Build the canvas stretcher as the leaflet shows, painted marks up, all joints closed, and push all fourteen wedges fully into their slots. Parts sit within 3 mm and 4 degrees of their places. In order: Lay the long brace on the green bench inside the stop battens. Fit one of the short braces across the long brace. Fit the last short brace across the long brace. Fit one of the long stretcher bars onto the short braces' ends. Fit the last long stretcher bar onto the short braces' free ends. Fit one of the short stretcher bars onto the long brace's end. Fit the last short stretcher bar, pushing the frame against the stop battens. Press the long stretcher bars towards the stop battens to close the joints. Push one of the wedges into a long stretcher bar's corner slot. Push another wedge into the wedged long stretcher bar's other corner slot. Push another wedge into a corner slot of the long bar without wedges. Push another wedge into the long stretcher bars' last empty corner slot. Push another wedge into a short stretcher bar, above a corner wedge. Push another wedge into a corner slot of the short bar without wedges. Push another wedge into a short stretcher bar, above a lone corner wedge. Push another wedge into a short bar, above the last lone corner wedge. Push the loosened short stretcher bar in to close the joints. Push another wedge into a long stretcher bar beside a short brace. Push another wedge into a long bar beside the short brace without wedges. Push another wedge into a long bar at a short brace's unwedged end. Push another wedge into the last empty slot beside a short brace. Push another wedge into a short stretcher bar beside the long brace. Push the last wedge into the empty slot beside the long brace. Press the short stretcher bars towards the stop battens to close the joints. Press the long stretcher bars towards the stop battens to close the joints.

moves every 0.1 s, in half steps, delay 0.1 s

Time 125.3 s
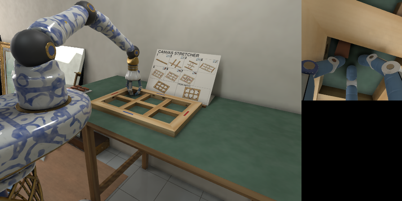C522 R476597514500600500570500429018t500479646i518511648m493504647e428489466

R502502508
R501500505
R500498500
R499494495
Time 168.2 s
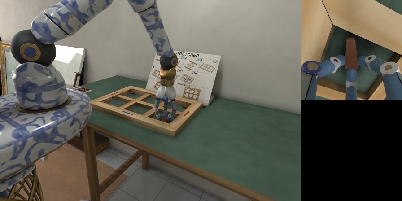C522 R519594436500600498422502562017t500480648i515510647m490505647e477466412

R504514493501504494500
R503512490
R498506492
R498502492
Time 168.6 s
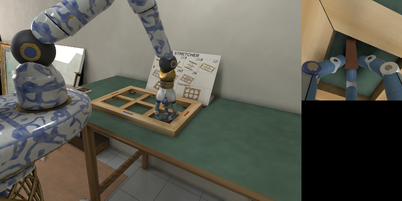C522 R520596434503600498423503564017t500480648i515510647m490505647e477467412

R498500492
R499500495502500501500
R498500496
R498502496
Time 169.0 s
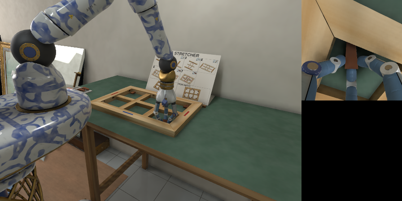C522 R520596432503600499423502564017t500480648i515510647m490505647e477466410

R498502496
hold
hold
hold
Rt500499500i502500500m502500500
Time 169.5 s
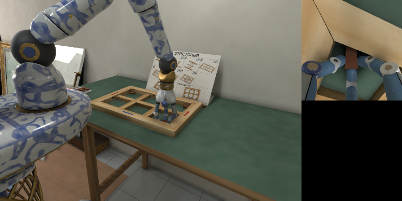C522 R519596431503600499423502564017t500480648i515510647m490505647e478466410

hold
Rt500499500m503501500
Rt500498500m503500499
Rm503498499
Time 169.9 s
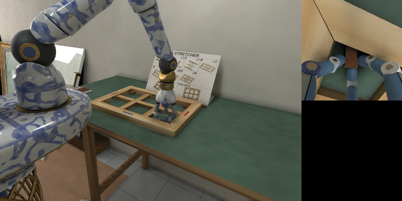C522 R520596431502600499423502564018t500478648i516510647m491506648e478466410

Ri501500500m501498499
R499500502501500498500t500499500
hold
R499500502500500500500
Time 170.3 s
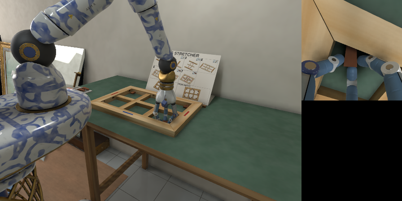C522 R519596431503600500423503564018t500477648i516510647m493504647e477466409

Ri502500500
hold
hold
Rt500499500
